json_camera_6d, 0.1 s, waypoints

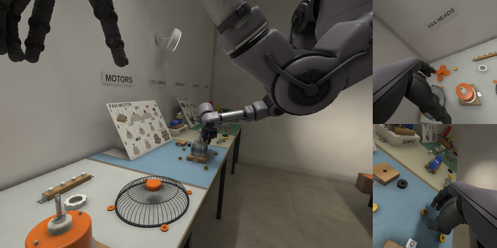R 115 110 1027, -5 98 20, 37 -17 91, 29, tips 15 26 124, 23 70 125, 5 70 125, -11 40 66, -27 37 59. L -143 -88 223, -5 98 20, 100 4 5, 96, tips 15 12 123, 26 -105 124, 5 -106 125, -16 -106 122, -40 -102 103. Base. Camera 360, 5 -98 -20
{"right": {"position": [0.115, 0.110, 1.027], "rotation": [-0.927, -0.118, 0.356, 0.372, -0.166, 0.913], "gripper": 0.029, "thumb": [0.015, 0.026, 0.124], "index": [0.023, 0.070, 0.125], "middle": [0.005, 0.070, 0.125], "ring": [-0.011, 0.040, 0.066], "little": [-0.027, 0.037, 0.059]}, "left": {"position": [-0.143, -0.088, 0.223], "rotation": [-0.041, -0.202, 0.979, 0.998, 0.043, 0.051], "gripper": 0.096, "thumb": [0.015, 0.012, 0.123], "index": [0.026, -0.105, 0.124], "middle": [0.005, -0.106, 0.125], "ring": [-0.016, -0.106, 0.122], "little": [-0.040, -0.102, 0.103]}, "base": [0.000, 0.000, 0.000]}

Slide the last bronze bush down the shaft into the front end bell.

{"right": {"position": [0.109, 0.118, 1.033], "rotation": [-0.927, -0.129, 0.353, 0.371, -0.168, 0.913], "gripper": 0.034, "thumb": [0.015, 0.022, 0.124], "index": [0.023, 0.071, 0.125], "middle": [0.005, 0.071, 0.125], "ring": [-0.011, 0.040, 0.067], "little": [-0.027, 0.037, 0.059]}, "left": {"position": [-0.143, -0.088, 0.223], "rotation": [-0.041, -0.202, 0.979, 0.998, 0.042, 0.050], "gripper": 0.096, "thumb": [0.015, 0.012, 0.123], "index": [0.026, -0.105, 0.124], "middle": [0.005, -0.106, 0.125], "ring": [-0.016, -0.106, 0.122], "little": [-0.040, -0.102, 0.103]}, "base": [0.000, 0.001, 0.000]}
